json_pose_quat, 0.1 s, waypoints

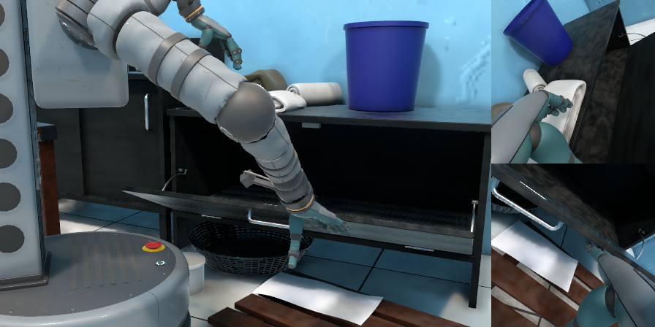R 462 -83 219, 3 1 -100, 82 56 3, 96, tips 15 -12 123, 27 146 94, 5 155 100, -18 145 98, -38 123 85. L 394 353 605, 0 0 -100, -100 0 0, 96, tips 15 12 123, 21 -106 124, 4 -106 125, -13 -107 122, -28 -104 102. Camera 27 -960 602, 32 93 -19, 95 -32 0
{"right": {"position": [0.462, -0.083, 0.219], "rotation": [0.012, 0.467, 0.884, 0.013], "gripper": 0.096, "thumb": [0.015, -0.012, 0.123], "index": [0.027, 0.146, 0.094], "middle": [0.005, 0.155, 0.100], "ring": [-0.018, 0.145, 0.098], "little": [-0.038, 0.123, 0.085]}, "left": {"position": [0.394, 0.353, 0.605], "rotation": [0.002, 0.708, -0.707, 0.000], "gripper": 0.096, "thumb": [0.015, 0.012, 0.123], "index": [0.021, -0.106, 0.124], "middle": [0.004, -0.106, 0.125], "ring": [-0.013, -0.107, 0.122], "little": [-0.028, -0.104, 0.102]}}

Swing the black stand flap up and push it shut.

{"right": {"position": [0.492, -0.050, 0.279], "rotation": [0.023, 0.466, 0.884, 0.033], "index": [0.027, 0.147, 0.092], "middle": [0.006, 0.158, 0.097], "ring": [-0.017, 0.145, 0.097]}, "left": {"rotation": [0.001, 0.707, -0.707, 0.000]}}
